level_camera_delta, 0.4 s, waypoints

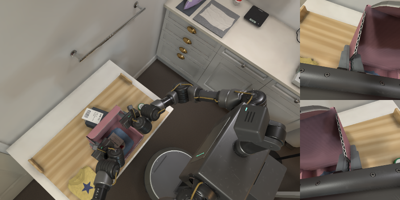R -46 1113 414, -60 61 52, 66 0 75, 5. L -182 1114 232, -67 60 44, 55 -1 84, 5. Base. Camera 2136, 10 91 41, 99 -11 0

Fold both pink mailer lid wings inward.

R502500501501490500528 L499501500499510501528
